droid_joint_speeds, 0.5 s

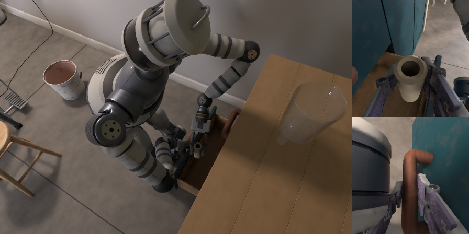R joints 72 4 40 93 160 -53 -117, 169 77 54, 28 56 -78, 94 0 34, 23. L joints 108 32 35 130 140 -41 -77, 272 -9 256, 27 -78 -56, -95 -32 0, 37. Torso joints 313. Camera 438 -368 1220, -31 41 -86, 86 50 -6

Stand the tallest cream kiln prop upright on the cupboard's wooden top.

[0.13, 0.02, 0.03, -0.06, 0.05, 0.17, 0.03, 0.67, 0.51, 1.13, 0.19, 0.13, -0.61, 1.45, 0.31, 0.77, 0.000]
